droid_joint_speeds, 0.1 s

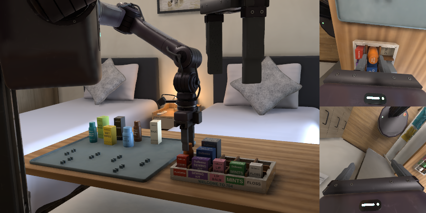R joints 26 134 -14 135 -71 39 126, 290 -385 404, 0 0 -100, 0 100 0, 110. L joints 86 56 -116 105 -61 -10 99, 414 270 97, 1 0 -100, 62 78 1, 36. Torso joints 879. Base. Camera 105 -828 448, 19 96 -19, 98 -20 -4

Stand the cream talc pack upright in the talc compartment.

[0.01, 0.00, -0.01, 0.01, 0.00, 0.00, 0.00, 0.00, 0.14, 0.11, 0.07, 0.16, -0.18, 0.05, 0.06, 0.68, 0.000, 0.000, 0.000, 0.00]
